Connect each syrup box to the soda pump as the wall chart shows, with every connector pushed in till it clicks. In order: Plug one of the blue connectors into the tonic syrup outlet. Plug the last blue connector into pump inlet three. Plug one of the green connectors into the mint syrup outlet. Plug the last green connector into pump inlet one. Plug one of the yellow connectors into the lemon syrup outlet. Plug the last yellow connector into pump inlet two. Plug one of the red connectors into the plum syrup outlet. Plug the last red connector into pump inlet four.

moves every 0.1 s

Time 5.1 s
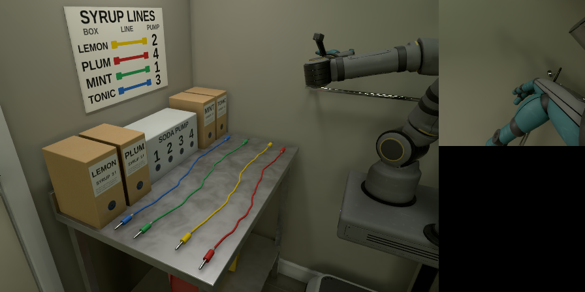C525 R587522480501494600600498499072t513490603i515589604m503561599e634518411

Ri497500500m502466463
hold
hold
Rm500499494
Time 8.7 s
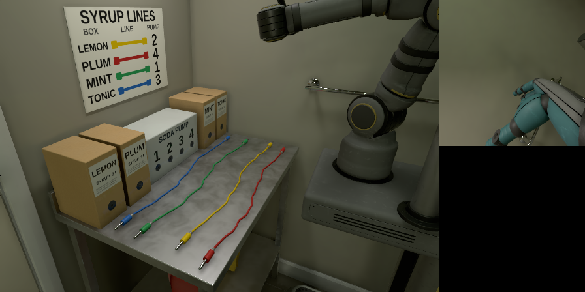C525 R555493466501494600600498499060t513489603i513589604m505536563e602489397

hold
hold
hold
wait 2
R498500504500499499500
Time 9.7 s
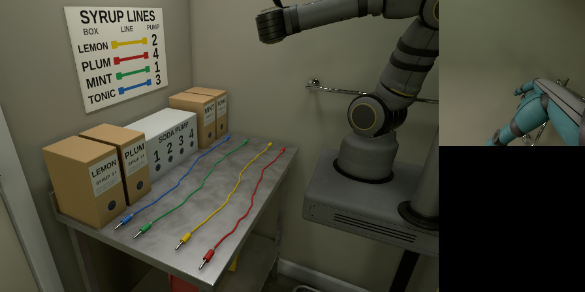C525 R552493471496495600599490503060t513489603i513589604m505536563e600488399

R465511562496484468500
R456521570494481460500
R450536576491477452500
R446555577488474444500
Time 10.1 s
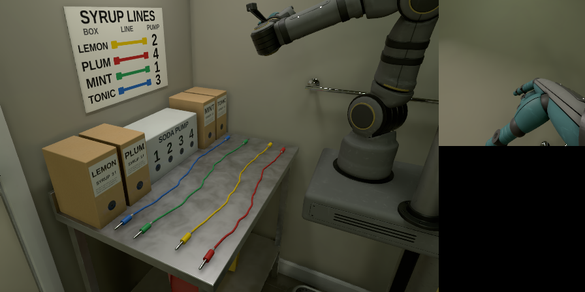C525 R539498491479506598586454521060t513489603i513589604m505536563e595485409

R445577573486471436500
R449599562484467432500
R456617547483464431500
R467631529482461432500
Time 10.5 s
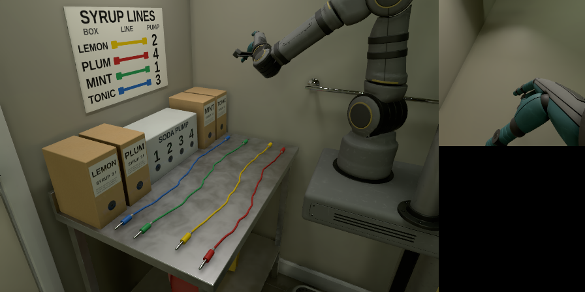C525 R522526512466542584528419551060t513489603i513589604m505536563e588485425

R480639510482459435500e484510548
R489631492483459445500e483512541
R490609479485461460500e481512531
R489585471487465474500e480511522
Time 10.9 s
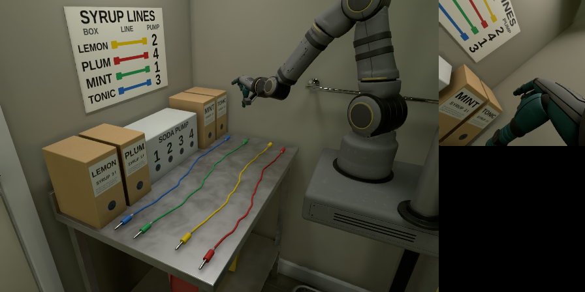C525 R516567512472575560455435561060t513489603i513589604m505536563e583488439

R490567467487469483500e479511515
R493556467488473487500e479510510
R498548468488477488500e481509506
R502542472489481489500e482508504
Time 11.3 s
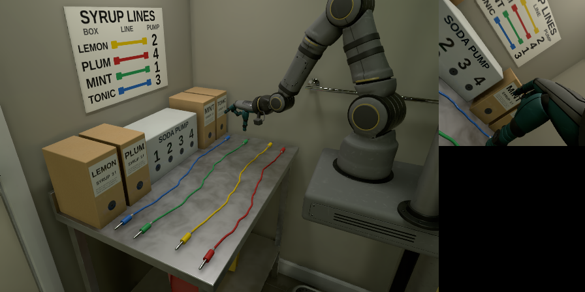C525 R514587501470586540428452549060t513489603i513589604m505536563e576491443

R505535476491484489500e485506502
R507527482493488491500e488505501
R506519487495492493500e492503500
Re495502500
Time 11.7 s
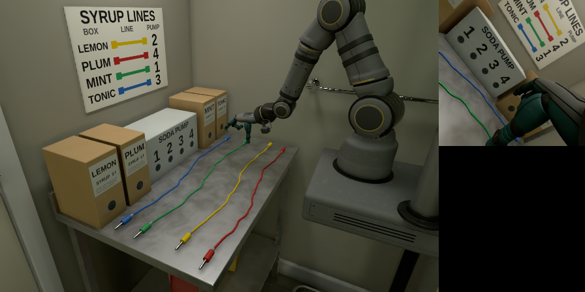C525 R515597494474592529416464541060t513489603i513589604m505536563e572493444

R502505497498498498500
hold
hold
hold
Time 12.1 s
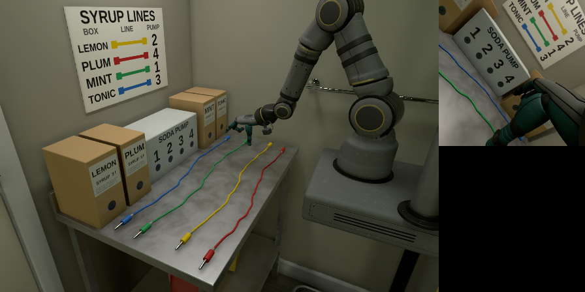C525 R516598493475593526415466541060t513489603i513589604m505536563e571493444

hold
hold
R497496516506492495500t500503501i500498501
R496493533512484489500t500508501i500492501
R494495553517479485500t500511501i500489501
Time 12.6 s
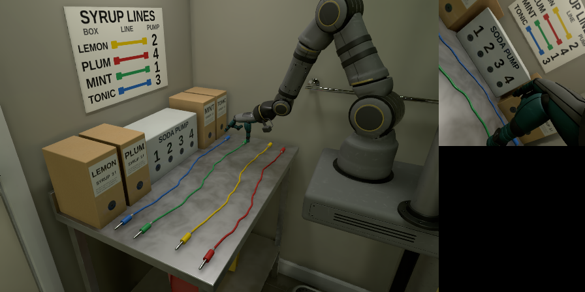C525 R515597499478593531410469530052t513495605i513583606m505536563e572494445

R495500565518477483500t500512500i500488500
R494506571519477483500t500511500
R495511573518478484500t500512500i500492499
R495518572517478485500t500514500i500488500
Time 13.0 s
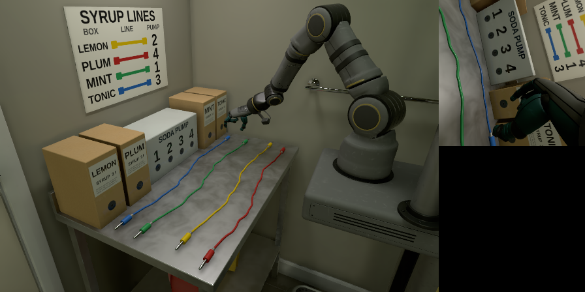C525 R514599521485589544401483501031t513510605i513570605m505536563e569500454

R494523570516479486500t500504500i500496500
R495530561514482487500t501514498i501486498m500500498
R495533549512486490500t500501500i500497500m500500499
R496526531508491494500t500502500i500497500
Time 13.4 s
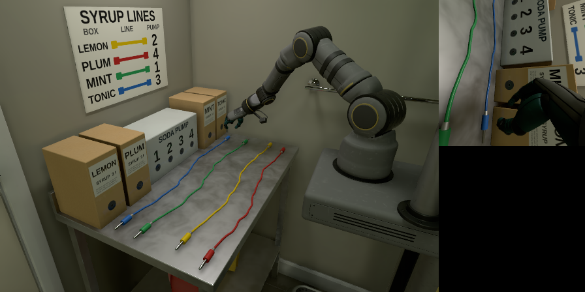C525 R512608540488583554402498481017t513518604i513561605m505536562e564515466

R498516516t500508499i500491499
R499506506502498499500t499500500i499500500m500500501
hold
hold
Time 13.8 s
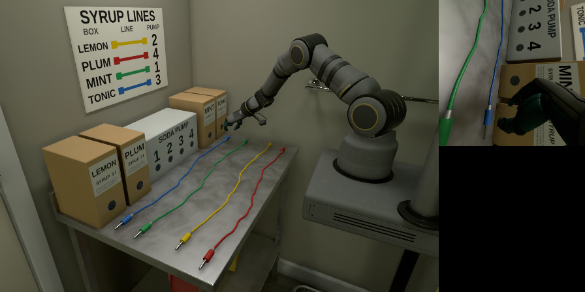C525 R512610543488582556402500478016t513519604i513560605m505536562e563520469

Rt500498500
hold
hold
R498498498500511500500t500496500i500504500
R496496497500521500500t500499500i500500501
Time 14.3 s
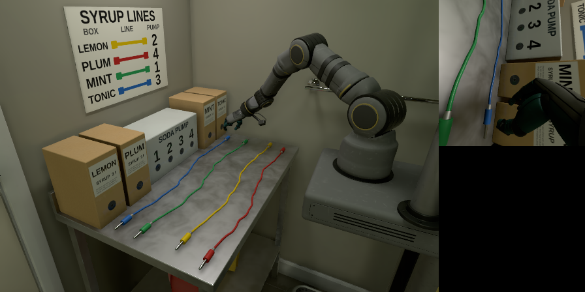C525 R512610543490582557401500483020t512517604i513563605m505536562e563519469

R493495495500529500500i500499500
R491496494500533500500i500498500
R489498494500534500500
R486500496500534499500
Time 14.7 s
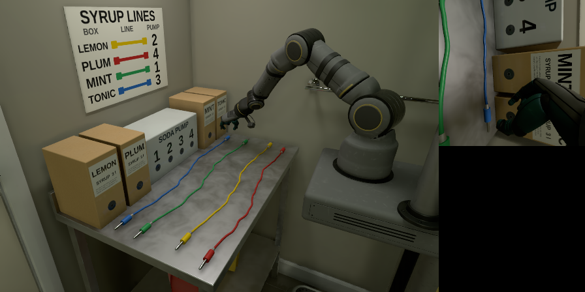C525 R510609542510582556402500518019t512517604i513561605m505536562e558516463

R481502500500532499500
R477502504500529500500
R480501504501521500500
hold
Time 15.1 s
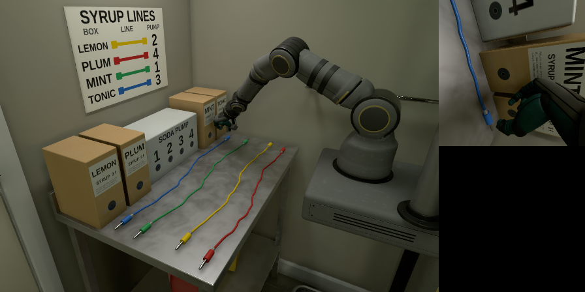C525 R504610542526582551411500545019t512517604i513561605m505536562e547522454

hold
hold
hold
hold
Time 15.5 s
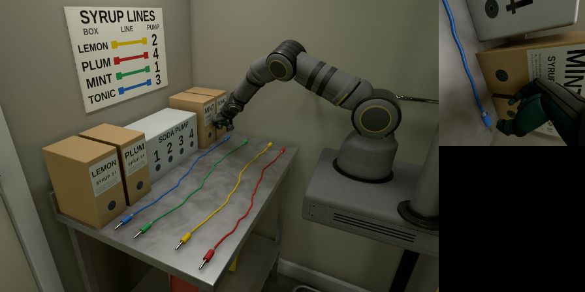C525 R503610542527582551412500548019t512517604i513561605m505536562e544524452

R504514508507500496500
R508526515513500493500
R508535519517500491500
R506534518516499492500
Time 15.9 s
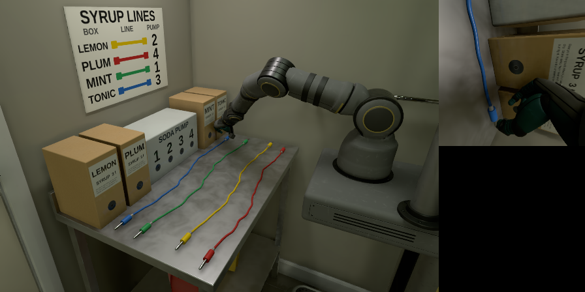C525 R506617547533573559412501548019t512517604i513561605m505536562e538534448

R503530513512499495500
R502525509t500502500i500497500
R501517505t500504500i500495500
Ri500495500
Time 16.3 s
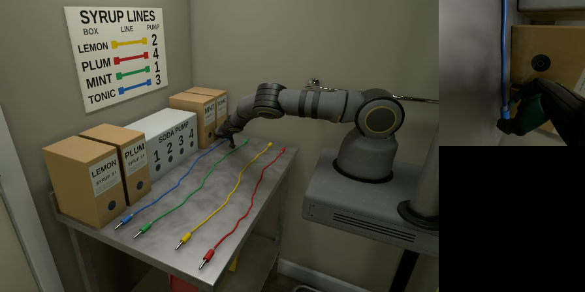C525 R507625550535567565412500548015t513519604i513558605m505536562e535550445

Rt500504500i500495500
Rt500503500i500495500
Rt500503500i500495500
Rt500504500i500495500
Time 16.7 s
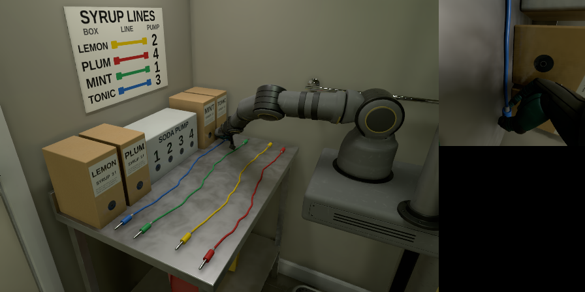C525 R507625550535567565412500548009t513523604i513552606m505536562e535551445

Ri501495500
Rt500504500i501494500
Rt500502500i500496499
Rt501509497i502490496m500500498
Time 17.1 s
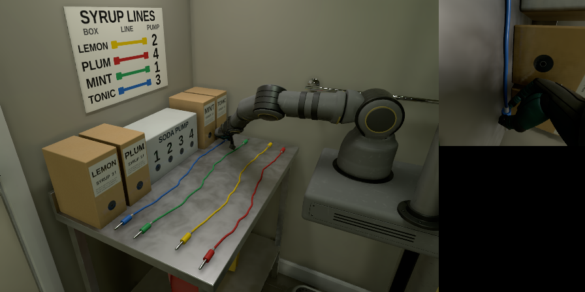C525 R507625550535567565412500548006t513524605i513549606m505536562e535551445

Rt502516495i503484493m500500497
Rt501513496i502488495
Rt501509497i501491497m500500497
hold
